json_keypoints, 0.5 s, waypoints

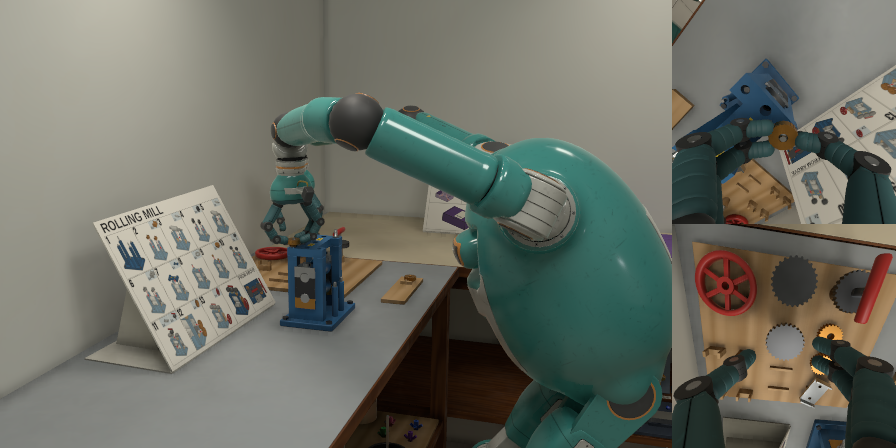R 555 -412 918, -1 0 -100, -100 8 1, 62, tips 0 -40 145, 12 39 146, -12 39 146. L 517 -4 971, -1 0 -100, 85 52 -1, 19, tips 0 19 129, 12 -18 131, -12 -16 130. Base. Camera 313 1593 1369, 7 -97 -22, -100 -7 -1
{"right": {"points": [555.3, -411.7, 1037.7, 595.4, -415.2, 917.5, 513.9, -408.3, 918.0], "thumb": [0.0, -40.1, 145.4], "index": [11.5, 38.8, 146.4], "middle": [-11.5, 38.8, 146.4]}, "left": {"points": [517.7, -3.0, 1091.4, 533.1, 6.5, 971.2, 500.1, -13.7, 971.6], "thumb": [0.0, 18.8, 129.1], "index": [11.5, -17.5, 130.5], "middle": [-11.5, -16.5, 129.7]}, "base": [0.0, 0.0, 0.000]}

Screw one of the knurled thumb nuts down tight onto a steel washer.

{"right": {"points": [555.2, -411.9, 1037.8, 595.5, -415.1, 917.5, 513.6, -408.3, 918.0], "thumb": [0.0, -39.5, 145.3], "index": [11.5, 38.7, 146.5], "middle": [-11.5, 39.1, 146.2]}, "left": {"points": [517.6, -3.2, 1091.5, 526.7, -9.3, 971.4, 506.3, 3.1, 971.6], "thumb": [0.0, 11.8, 126.1], "index": [11.5, -11.5, 127.5], "middle": [-11.5, -11.3, 127.5]}, "base": [-0.1, 0.1, 0.000]}
